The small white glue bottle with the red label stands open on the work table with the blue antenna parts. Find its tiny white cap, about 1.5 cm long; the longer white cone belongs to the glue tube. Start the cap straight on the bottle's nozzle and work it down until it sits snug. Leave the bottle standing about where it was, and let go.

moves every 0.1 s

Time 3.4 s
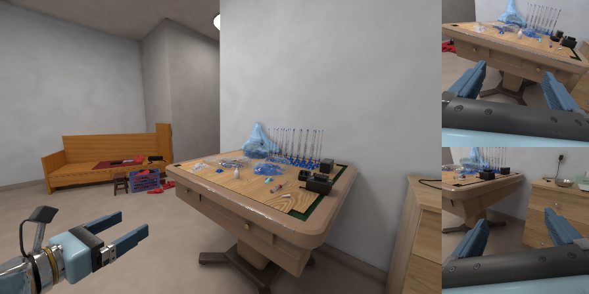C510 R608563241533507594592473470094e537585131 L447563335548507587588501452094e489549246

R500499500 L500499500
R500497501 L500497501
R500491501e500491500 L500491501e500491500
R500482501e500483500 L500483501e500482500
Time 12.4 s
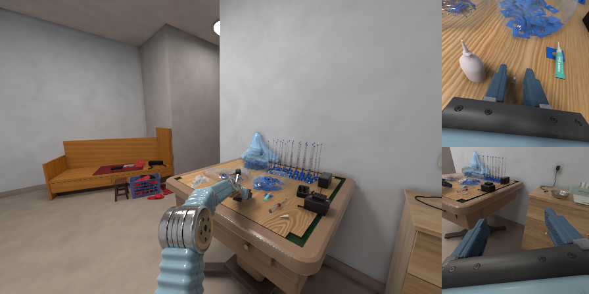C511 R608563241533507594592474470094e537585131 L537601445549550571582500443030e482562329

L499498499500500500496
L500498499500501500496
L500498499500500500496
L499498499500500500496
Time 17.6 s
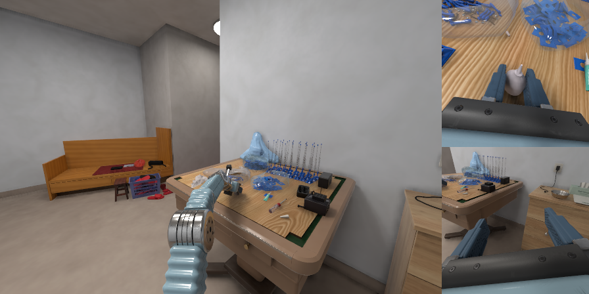C511 R608563241533507594592473470094e537585131 L525600457546553571584500445032e483570337

hold
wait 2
L500494498500502500500
L502489496500503499500
L507484491500504499500
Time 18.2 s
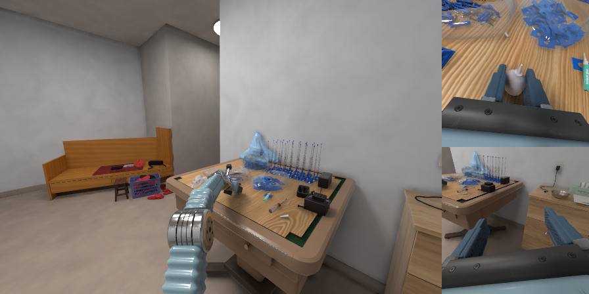C511 R608563241533507594592473470094e537585131 L526599456548553570583500444032e483570337

L514482486500504500500
L522481479500505500500
L527482474500505500500
L532483468500506500500
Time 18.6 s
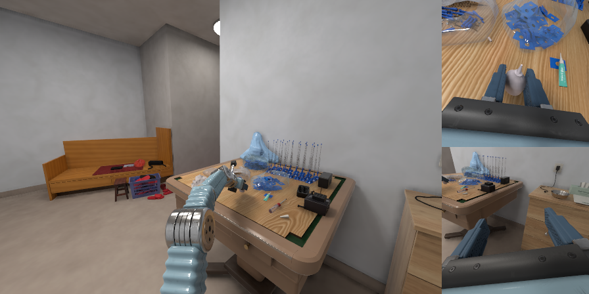C511 R608563241533507594592473470094e537585131 L533592449552553567579500439032e484566332

L536485465499506500500
L538487463499506500500
L538489463500506500500
L538490462500506500500
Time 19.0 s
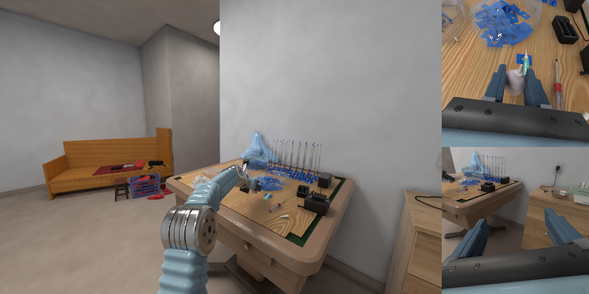C511 R608563241533507594592474470094e537585131 L548588435557553562574500432032e485559324

L538492462500505500500
L539494462500506500500
L538496463500506500500
L538498462499506500500
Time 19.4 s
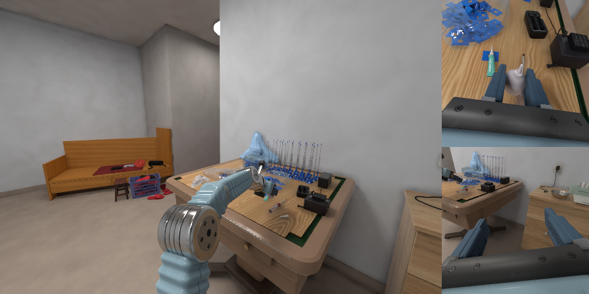C511 R608563241533507594592474470094e537585131 L564586421562553558568500427032e486555318

L539500462500506500500
L537503464500506500500
L534506466500505500500
L530510470500505500500
